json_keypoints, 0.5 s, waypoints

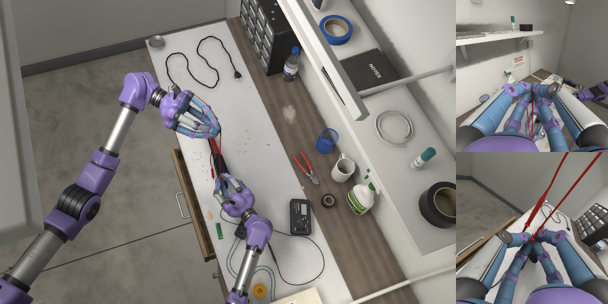R 741 -138 924, 62 75 -24, 70 -67 -26, 7, tips 0 -15 179, 18 2 179, 1 12 175, -11 0 176. L 740 -104 1320, -17 -97 -18, -72 -1 70, 0, tips 0 8 179, 9 -3 179, -2 -12 181, -11 -1 180. Camera 178 -304 2380, 43 11 -90, 31 -95 3
{"right": {"points": [666.2, -227.4, 953.0, 731.2, -128.8, 927.6, 750.2, -146.9, 920.4], "thumb": [0.0, -15.2, 178.7], "index": [17.8, 1.8, 179.2], "middle": [1.0, 11.5, 175.4], "ring": [-10.9, -0.3, 175.8]}, "left": {"points": [759.6, 12.1, 1341.7, 732.3, -104.3, 1327.3, 746.7, -104.2, 1313.2], "thumb": [0.0, 8.2, 179.2], "index": [8.6, -2.6, 179.3], "middle": [-1.6, -11.6, 180.9], "ring": [-10.6, -1.0, 180.1]}}

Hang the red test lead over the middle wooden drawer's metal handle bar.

{"right": {"points": [664.4, -230.4, 945.8, 720.0, -123.4, 921.7, 757.5, -159.4, 908.3], "thumb": [0.0, -27.4, 178.9], "index": [25.9, -0.2, 178.2], "middle": [-0.8, 26.2, 178.1], "ring": [-26.9, 1.3, 178.1]}, "left": {"points": [760.3, 11.9, 1343.4, 732.1, -104.3, 1329.3, 746.5, -104.4, 1315.4], "thumb": [0.0, -7.9, 169.1], "index": [-13.7, -0.4, 164.1], "middle": [0.0, 14.2, 164.4], "ring": [13.7, -0.4, 164.2]}}
